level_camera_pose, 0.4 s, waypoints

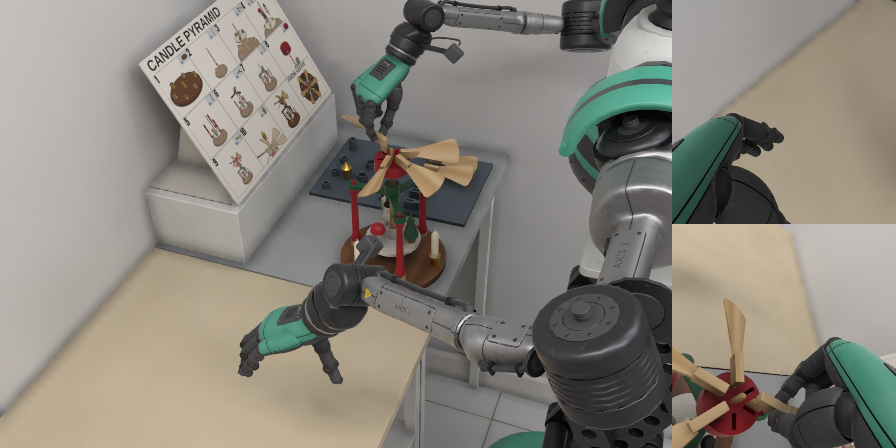R 34 793 1254, -5 100 3, -80 -2 -60, 0, tips 15 39 124, 16 59 125, 7 45 63, -10 43 56, -22 42 51. L -102 848 754, 1 100 0, 94 -1 -35, 96, tips 15 12 123, 21 -106 124, 4 -106 125, -13 -107 122, -28 -104 102. Base. Camera 1075, -3 62 78, 100 6 0
R508698564495600503420498440000t500500500i500500500m500500500r500500500l500500500 L474712438501600500594499465096t500500500i500500500m500500500r500500500l500500500 B500500500

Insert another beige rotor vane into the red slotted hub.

R509700564489599498419490442000t501513495i502487496
